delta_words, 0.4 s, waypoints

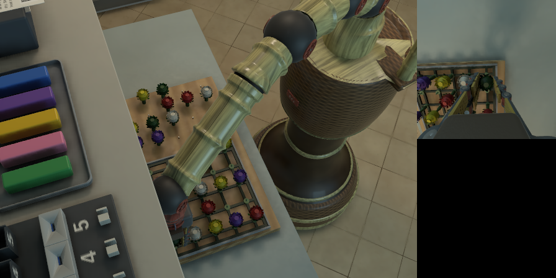R -60 1171 398, 0 100 0, -94 0 -34, 33. Camera 1272, 2 86 51, 100 -2 0

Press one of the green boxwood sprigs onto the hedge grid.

R left 1 down 1 away 2 close 10
